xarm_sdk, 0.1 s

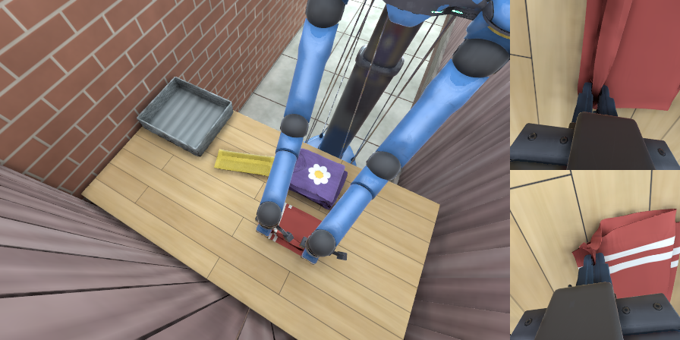R 654 -92 30, 0 0 -100, -100 0 0, 5. L 654 85 30, 0 0 -100, -100 0 0, 12. Base. Camera 821 -20 977, -35 -23 -91, -50 87 -3
right.set_servo_cartesian([653.6, -91.6, 30.2, -179.9, -0.3, -90.2])
right.set_gripper_position(43)
left.set_servo_cartesian([654.5, 84.8, 30.0, -179.9, 0.1, -90.2])
left.set_gripper_position(109)
base.move(0.0, 0.0, 0.0)

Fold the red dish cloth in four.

right.set_servo_cartesian([655.8, -91.6, 21.8, -179.8, -0.3, -90.2])
right.set_gripper_position(0)
left.set_servo_cartesian([655.7, 84.9, 21.6, -179.8, 0.1, -90.2])
left.set_gripper_position(65)
base.move(-0.1, 0.1, 0.0)
